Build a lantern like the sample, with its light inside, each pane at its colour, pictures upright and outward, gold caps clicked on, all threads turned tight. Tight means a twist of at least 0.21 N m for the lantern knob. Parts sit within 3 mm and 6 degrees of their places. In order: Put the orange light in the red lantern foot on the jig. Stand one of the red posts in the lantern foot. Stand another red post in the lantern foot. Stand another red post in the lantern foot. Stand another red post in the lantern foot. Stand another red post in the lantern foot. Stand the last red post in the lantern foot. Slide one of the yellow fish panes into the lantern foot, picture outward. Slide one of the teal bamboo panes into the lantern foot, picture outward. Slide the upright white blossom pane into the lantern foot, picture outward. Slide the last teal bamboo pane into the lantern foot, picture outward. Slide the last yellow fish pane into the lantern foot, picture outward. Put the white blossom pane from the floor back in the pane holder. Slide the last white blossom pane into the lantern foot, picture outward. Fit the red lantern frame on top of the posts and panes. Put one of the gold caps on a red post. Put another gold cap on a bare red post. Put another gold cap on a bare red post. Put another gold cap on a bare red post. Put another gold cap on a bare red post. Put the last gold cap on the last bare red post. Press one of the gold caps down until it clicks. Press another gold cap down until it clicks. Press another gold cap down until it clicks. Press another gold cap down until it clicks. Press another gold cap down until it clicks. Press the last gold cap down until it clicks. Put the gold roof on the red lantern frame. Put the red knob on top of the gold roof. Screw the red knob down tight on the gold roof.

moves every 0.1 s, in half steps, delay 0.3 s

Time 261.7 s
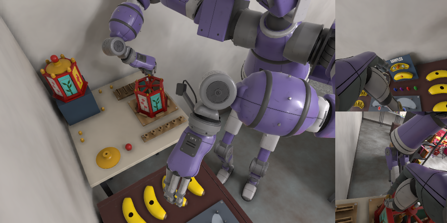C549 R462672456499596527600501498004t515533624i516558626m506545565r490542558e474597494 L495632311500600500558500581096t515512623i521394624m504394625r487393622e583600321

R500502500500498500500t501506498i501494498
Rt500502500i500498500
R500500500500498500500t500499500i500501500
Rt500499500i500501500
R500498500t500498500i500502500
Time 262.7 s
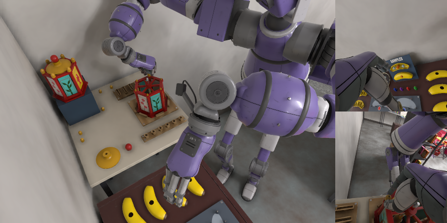C549 R462671456499596527600502499008t515530625i516561626m506545565r490542558e474597494 L494632311500600500558500581096t515512623i521394624m504394625r487393622e583600321

R466420468497516501500i500501500r500499504
R447434452494532500500m500499504r500499503
R435454443491554501500e474540478
R431472441488572504500i500499500m500500502r500500501e481536483
R433484442487578505500m500501502e486530488
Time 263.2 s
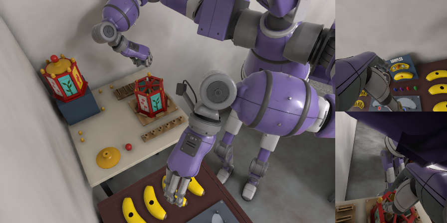C549 R457655451500597525600502491016t515525625i515569625m507542571r490540564e475596494 L495632311500600500558500581096t515512623i521394624m504394625r487393622e583600321

R430492438486582507500
R430498438487582510500
R430500438488580512500
R427500441492580514500
R424502449494580515500
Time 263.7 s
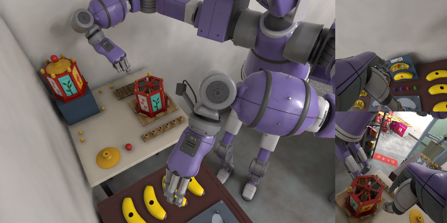C549 R439649434509599510572501431016t515525625i515569625m507543574r490540566e470605490 L495632311500600500558500581096t515512623i521394624m504394625r487393622e583600321

R419502471496582516500
R419500497498580516500
R433500535499580517500
R451502566501582518500
R470500587503582519500
